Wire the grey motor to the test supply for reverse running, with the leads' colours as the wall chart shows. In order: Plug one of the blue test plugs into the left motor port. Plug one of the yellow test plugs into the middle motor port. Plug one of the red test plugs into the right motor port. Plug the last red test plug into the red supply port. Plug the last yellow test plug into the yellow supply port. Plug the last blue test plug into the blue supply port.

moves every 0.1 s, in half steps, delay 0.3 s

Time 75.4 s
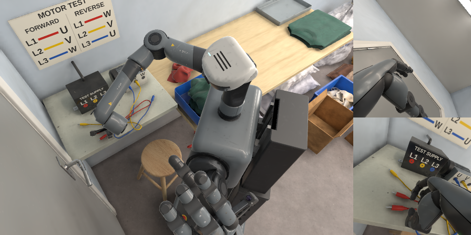C556 R415741394479597493466499594008t517529608i525563609m506544575r487540567e476657442 L501576278442441556480577560096t517513622i529394623m506393625r482393621e539707247

R500510500
R500508500500500500500
hold
Ri500501501
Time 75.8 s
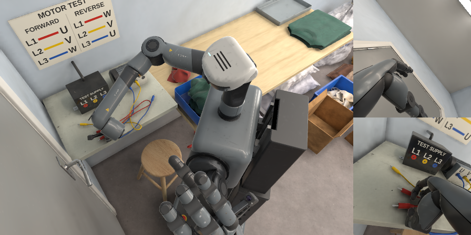C556 R413746393478597494470499595008t517529608i525563608m506544575r487540567e474661438 L501576278442441556480577560096t517513622i529394623m506393625r482393621e539707247

hold
Rt500503499i500499501
R500504500t500505500i500496501
hold
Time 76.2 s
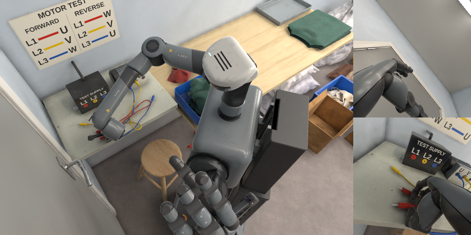C556 R413746393478597495470499596008t517529608i525563608m506544575r487540567e474662438 L501576278442441556480577560096t517513622i529394623m506393625r482393621e539707247

Rt500503500i500495500
R500502500t500502500i500495500
Rt500502500i500495500
Rt500503500i500496500
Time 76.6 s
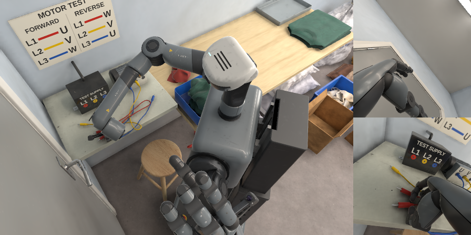C556 R413746393478597495470499595002t517534608i525559609m506544575r487540567e474661438 L501576279442441556480577560096t517513622i529394623m506393625r482393621e539707247

Rt500504500i500495500
Rt500500499i500499500
R500504500t501504498i500496498m500500499r500500499
Rt501509495i499492495m500500497r500500497
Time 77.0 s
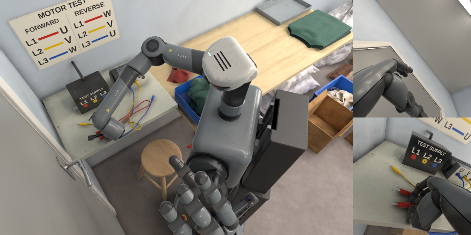C556 R413746393478597494470499595000t517536608i525554609m506544575r487540567e474661438 L501576278442441556480577560096t517513622i529394623m506393625r482393621e539707247

R498502499t502512495i499490494
Rm500500497r500500497
Rm500500497r500500497
R500502500m500500497r500500497
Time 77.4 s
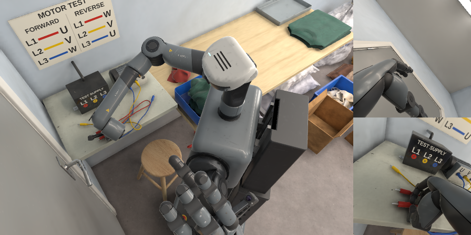C556 R413746393478597494470499595000t517537607i524552608m506544573r487540565e474662438 L501576279442441556480577560096t517513622i529394623m506393625r482393621e539707247

Ri499490494m500500497r500500497
Rm500500497r500500497
hold
Rm500500497r500501498
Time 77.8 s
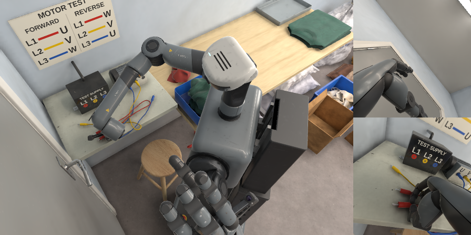C556 R413746393478597494470499595000t516538607i524552608m506544569r487540561e474662438 L501576279442441556480577560096t517513622i529394623m506393625r482393621e539707247

hold
hold
R499500502m500501498r500501499
R501496503
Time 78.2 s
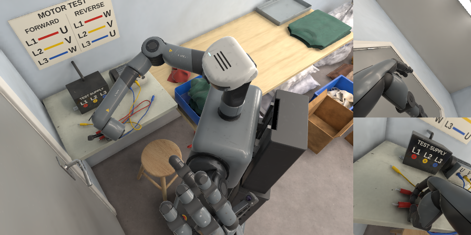C556 R413746393478597494470499595000t516538607i524552609m506544566r487541558e474662438 L501576279442441556480577560096t517513622i529394623m506393625r482393621e539707247

R503484503500502500500
R509470506498506499500
R518458514493516495500
R527450524490526492500
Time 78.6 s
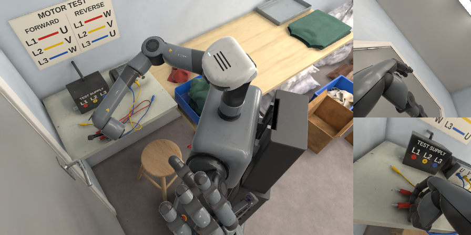C556 R413746393478597494470499595000t516538607i524552609m506545564r487542557e474661438 L501576278442441556480577560096t517513622i529394623m506393625r482393621e539707247

R540448535485538488500
R552452542483546484500
R558458549478552485500
R563464553475554486500
